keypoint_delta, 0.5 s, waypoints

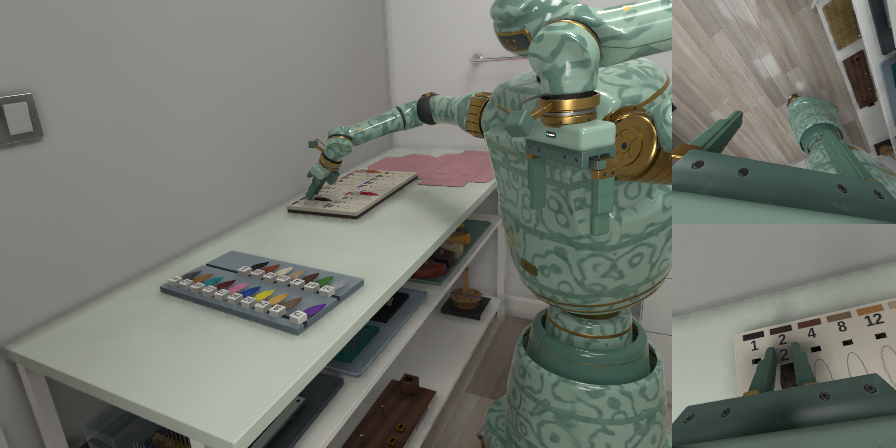R -118 445 1572, -50 81 31, 52 -1 86, 22. L 282 239 646, 4 100 1, -26 0 97, 110. Base. Camera 490, -3 33 94, 100 10 0

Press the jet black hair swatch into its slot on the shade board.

R499496500493501487508501512 L500501499500499501500499501 B500500500
